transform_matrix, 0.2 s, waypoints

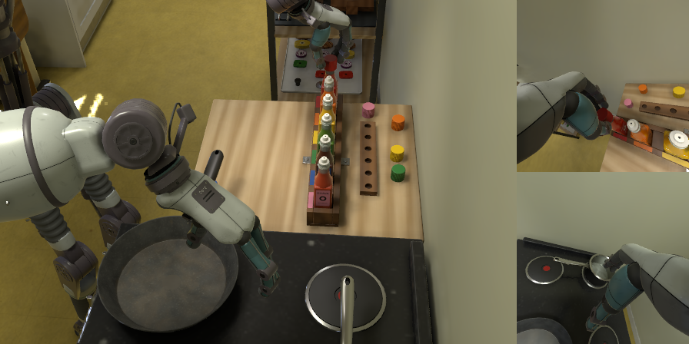R 805 -245 324, 0 0 -100, 100 0 0, 119, tips 21 -14 152, 30 130 154, 6 130 155. L 590 461 188, 0 0 -100, -37 -93 0, 31, tips 22 -32 153, 33 -82 155, 9 -83 154. Base. Camera 1191 -673 1084, -42 56 -71, 83 55 -5
right matrix: 0.000 1.000 0.000 0.805 1.000 0.000 0.000 -0.245 0.000 0.000 -1.000 0.324; gripper: 0.119; thumb: 0.021 -0.014 0.152; index: 0.030 0.130 0.154; middle: 0.006 0.130 0.155
left matrix: 0.931 -0.366 -0.001 0.590 -0.366 -0.931 0.003 0.461 -0.002 -0.003 -1.000 0.188; gripper: 0.031; thumb: 0.022 -0.032 0.153; index: 0.033 -0.082 0.155; middle: 0.009 -0.083 0.154
base: 0.000 0.000 0.000

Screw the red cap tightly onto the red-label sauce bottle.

right matrix: 0.000 1.000 0.001 0.805 1.000 0.000 0.000 -0.245 0.000 0.001 -1.000 0.324
left matrix: 0.931 -0.366 0.001 0.590 -0.366 -0.931 0.003 0.461 0.000 -0.003 -1.000 0.184; gripper: 0.023; thumb: 0.022 -0.036 0.153; index: 0.033 -0.076 0.155; middle: 0.009 -0.078 0.154
